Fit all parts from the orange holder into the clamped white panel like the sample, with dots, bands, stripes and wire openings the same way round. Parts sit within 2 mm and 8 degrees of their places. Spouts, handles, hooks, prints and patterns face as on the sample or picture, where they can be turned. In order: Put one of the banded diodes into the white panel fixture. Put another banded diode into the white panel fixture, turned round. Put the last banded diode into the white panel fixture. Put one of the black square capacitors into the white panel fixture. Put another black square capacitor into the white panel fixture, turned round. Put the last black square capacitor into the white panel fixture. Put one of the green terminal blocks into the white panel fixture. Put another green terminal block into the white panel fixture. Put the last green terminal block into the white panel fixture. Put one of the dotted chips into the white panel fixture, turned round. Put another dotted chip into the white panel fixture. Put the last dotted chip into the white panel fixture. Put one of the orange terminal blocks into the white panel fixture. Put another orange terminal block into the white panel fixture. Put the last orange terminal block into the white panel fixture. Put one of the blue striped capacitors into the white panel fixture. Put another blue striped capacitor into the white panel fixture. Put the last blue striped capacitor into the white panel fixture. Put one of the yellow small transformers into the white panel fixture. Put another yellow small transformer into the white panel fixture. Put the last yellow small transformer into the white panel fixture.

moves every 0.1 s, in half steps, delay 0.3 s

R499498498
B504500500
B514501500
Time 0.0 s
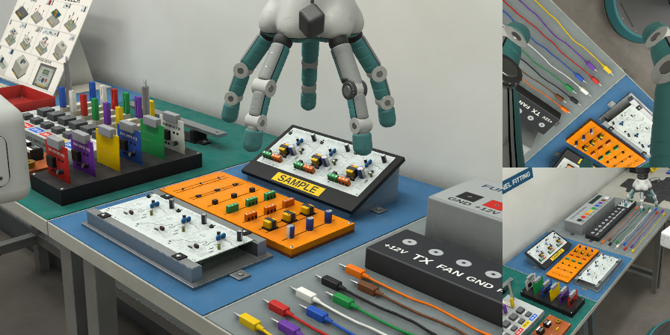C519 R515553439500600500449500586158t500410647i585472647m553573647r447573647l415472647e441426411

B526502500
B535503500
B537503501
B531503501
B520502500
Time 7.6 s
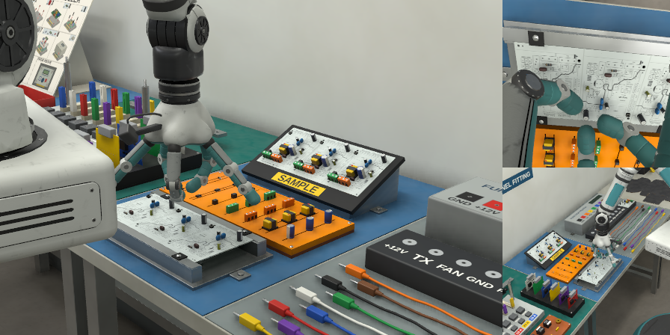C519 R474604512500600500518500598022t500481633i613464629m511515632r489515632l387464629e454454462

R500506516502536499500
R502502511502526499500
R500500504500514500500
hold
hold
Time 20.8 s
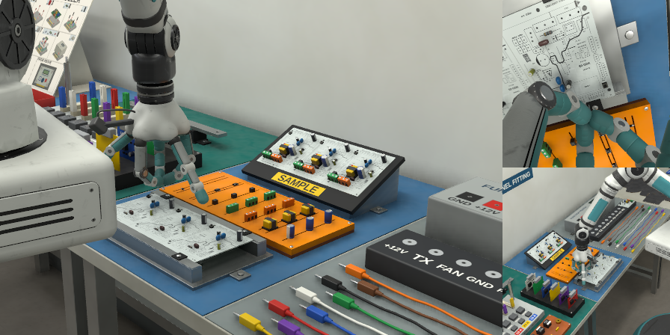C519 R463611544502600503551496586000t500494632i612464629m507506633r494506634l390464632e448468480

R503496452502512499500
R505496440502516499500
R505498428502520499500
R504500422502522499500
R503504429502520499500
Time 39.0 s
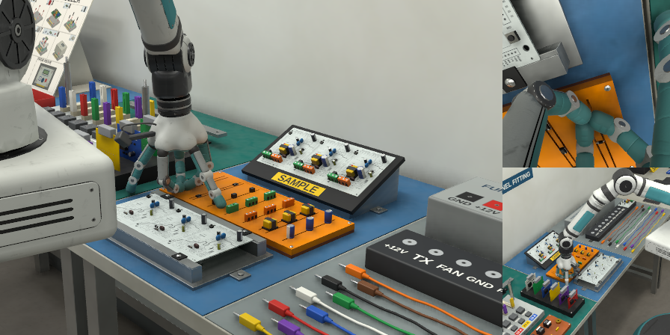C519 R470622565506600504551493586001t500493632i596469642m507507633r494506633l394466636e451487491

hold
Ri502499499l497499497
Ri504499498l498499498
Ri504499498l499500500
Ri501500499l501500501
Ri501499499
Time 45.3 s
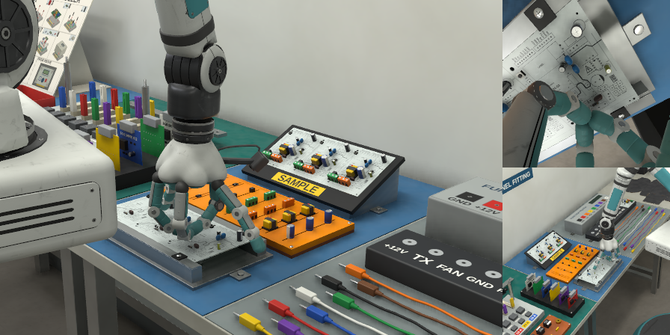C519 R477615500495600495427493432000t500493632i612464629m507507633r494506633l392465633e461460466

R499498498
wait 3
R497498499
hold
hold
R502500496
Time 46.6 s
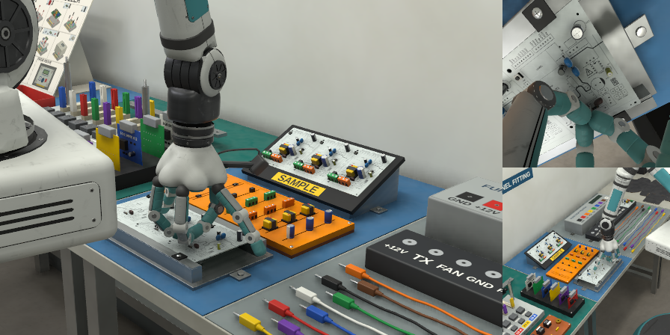C519 R478616500495600495427493432000t500493632i612464629m507507633r494506633l391465633e462460466

R498498501
R499498498
R501498495
hold
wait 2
R501498497
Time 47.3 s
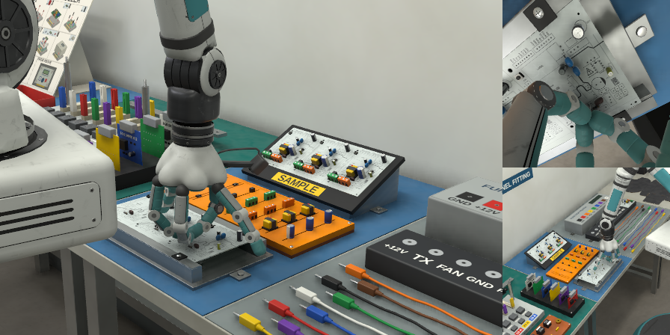C519 R478616500495600495427493432000t500493632i612464629m507507633r494506633l391465633e462460466

R503498498
R501498497
R496498498
hold
hold
hold
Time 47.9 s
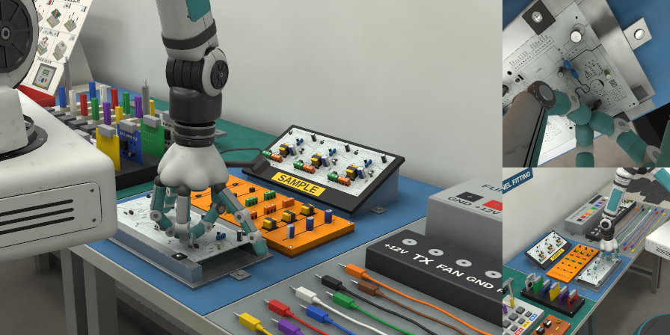C519 R478616500495600495427493432000t500493632i612464629m507507633r494506633l391465633e462460466

R499502498
R499504498
hold
R501500497
hold
R502500499
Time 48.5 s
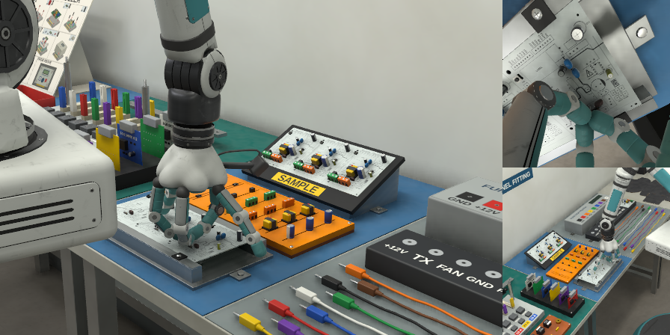C519 R478617500495600495427493432000t500493632i612464629m507507633r494506633l391465633e462461467

hold
hold
Rl497499497
Rl495498495
hold
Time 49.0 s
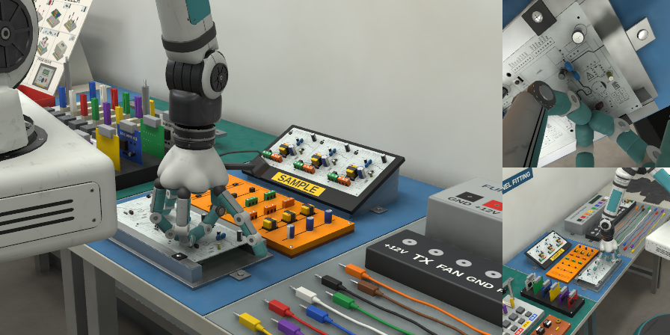C519 R478617500495600495427493432000t500493632i612464629m507507633r494506633l391465633e462461467

Rl495498495
Rl495498495
Rl495499495
Rl495499495
Rl495499495
R499500498l495498495
hold
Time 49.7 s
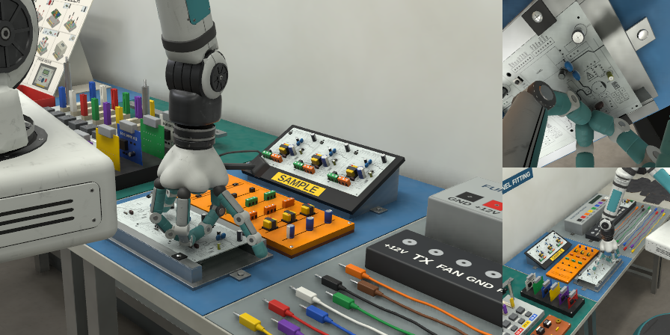C519 R478617500495600495427493432000t500493632i612464629m507507633r494506633l387463629e462461467

hold
hold
hold
Rt500495501i501499500m500503500r499503500l503501503
Rt500492501m502505500r498506500
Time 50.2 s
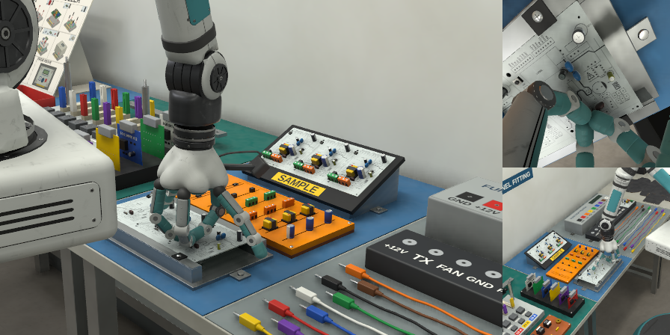C519 R478617500495600495427493432000t500493632i612464629m507507633r494506633l383462625e463461467

Ri500500501
Ri499500501m501503500r499504500
hold
hold
hold
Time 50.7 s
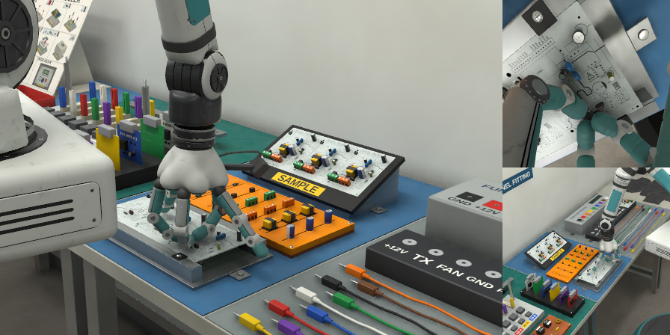C519 R478617500495600495427493432011t500486633i613463629m508511633r492511633l388464630e463461467

Ri501500499
R501496497
R501490497
R498484497
R498480497
R499482498
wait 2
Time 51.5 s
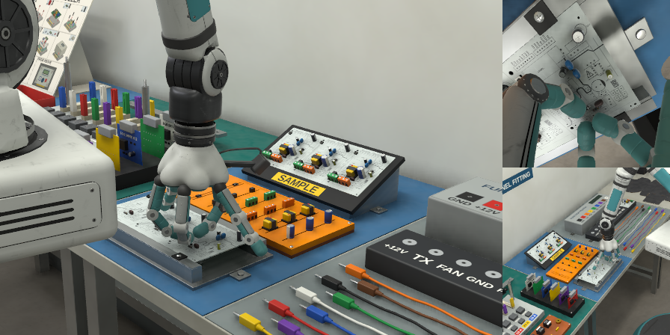C519 R478616500495600495427493432013t500486633i611464631m508511633r492512633l389464631e462460466

hold
R500498507500512500500t500497500m502503500r498503500
R499498519500524500500t500494500m504505500r496505500
R499496531500536500500t500495500r497504500
R500496539500548500500m502503500
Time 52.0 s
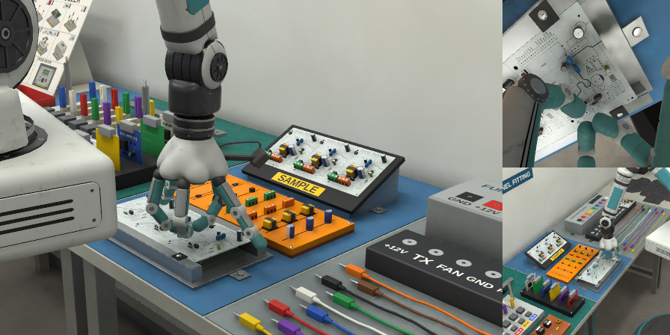C519 R478614501495600496425493435013t500485633i611464631m508512633r492512633l389464631e461459465

R499494551502560499500r499501500
R499494558503570501500
R501496562503574501500
R501496562500574500500
R498496561500574500500
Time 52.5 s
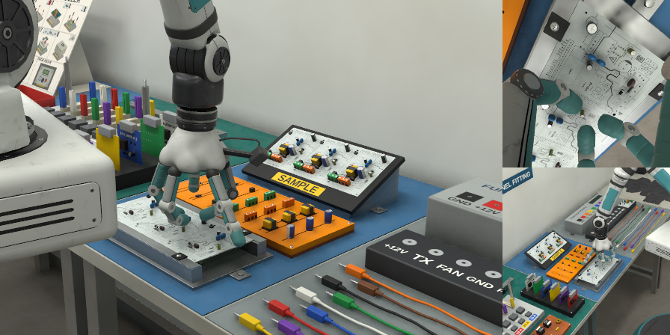C519 R478613514493600499403493479024t500480633i611464631m512516633r488516633l389464631e460462469

R497498564502576499500
R499498563502576499500
R499498563503574501500
R499498563503574501500
R499498563502576499500
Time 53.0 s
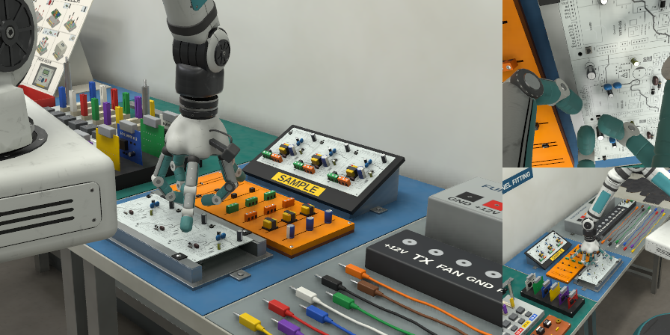C519 R478613530494600503409494542024t500480633i611464631m512516633r488516633l389464631e459466473

R497498564502576499500
R499496563502576499500
R499498563502574499500
R499502563500574500500
R497504564500576500500
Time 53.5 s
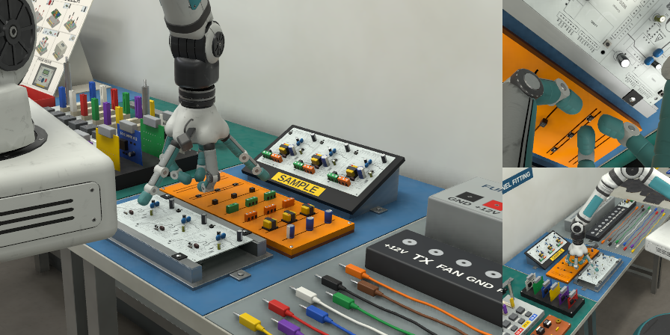C519 R478613548499600507459493591024t500480633i611464631m512516633r488516633l389464631e457472480

R498504561502574499500
R499504554502564499500
R499504542502554499500
R499510531502538499500
R498514517502524499500
